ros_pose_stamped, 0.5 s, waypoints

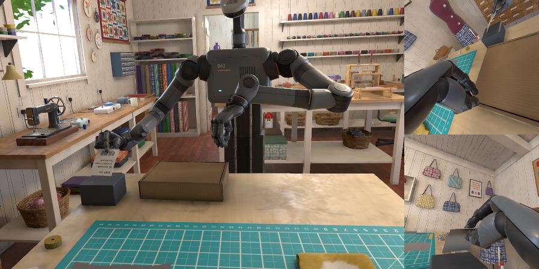R 583 -405 154, 88 31 -37, 47 -40 79, 0, tips 17 39 123, 24 50 124, 6 44 68, -13 42 60. L 496 2 174, 10 0 -99, -75 65 -8, 3, tips 17 -37 124, 24 -56 125, 6 -57 125, -13 -57 121. Base. Camera 1529 218 470, -93 -26 -24, -26 97 -4
right_pose: {position: {x: 0.5831, y: -0.4052, z: 0.1542}, orientation: {x: 0.646, y: 0.517, z: 0.530, w: 0.186}}
right_gripper: {position: 0.0000}
right_thumb: {thumb_x: 0.0166, thumb_y: 0.0388, thumb_z: 0.1226}
right_index: {index_x: 0.0238, index_y: 0.0505, index_z: 0.1240}
right_middle: {middle_x: 0.0056, middle_y: 0.0438, middle_z: 0.0679}
right_ring: {ring_x: -0.0134, ring_y: 0.0416, ring_z: 0.0603}
left_pose: {position: {x: 0.4958, y: 0.0024, z: 0.1744}, orientation: {x: -0.416, y: 0.908, z: -0.022, w: 0.047}}
left_gripper: {position: 0.0032}
left_thumb: {thumb_x: 0.0165, thumb_y: -0.0369, thumb_z: 0.1237}
left_index: {index_x: 0.0243, index_y: -0.0562, index_z: 0.1250}
left_middle: {middle_x: 0.0056, middle_y: -0.0569, middle_z: 0.1246}
left_ring: {ring_x: -0.0135, ring_y: -0.0572, ring_z: 0.1208}
base: {forward: 0.0000, left: 0.0000, turn_left: 0.000}

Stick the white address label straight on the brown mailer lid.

right_pose: {position: {x: 0.5719, y: -0.3720, z: 0.1567}, orientation: {x: 0.648, y: 0.516, z: 0.528, w: 0.186}}
right_thumb: {thumb_x: 0.0174, thumb_y: 0.0418, thumb_z: 0.1220}
right_index: {index_x: 0.0237, index_y: 0.0479, index_z: 0.1230}
right_middle: {middle_x: 0.0056, middle_y: 0.0438, middle_z: 0.0680}
right_ring: {ring_x: -0.0135, ring_y: 0.0416, ring_z: 0.0604}
left_pose: {position: {x: 0.5033, y: -0.0050, z: 0.1721}, orientation: {x: -0.436, y: 0.899, z: -0.010, w: 0.037}}
left_gripper: {position: 0.0037}
left_thumb: {thumb_x: 0.0164, thumb_y: -0.0368, thumb_z: 0.1236}
left_index: {index_x: 0.0246, index_y: -0.0561, index_z: 0.1245}
left_middle: {middle_x: 0.0056, middle_y: -0.0562, middle_z: 0.1239}
left_ring: {ring_x: -0.0139, ring_y: -0.0573, ring_z: 0.1208}
